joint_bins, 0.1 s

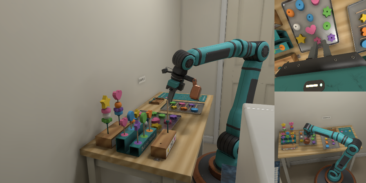R joints -41 -19 115 -18 76 -118, 433 232 129, 30 -14 -94, -31 -95 4, 17. Camera 355 1214 413, 24 -94 -23, -97 -24 -4

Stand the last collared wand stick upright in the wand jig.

143 129 128 138 132 124 40
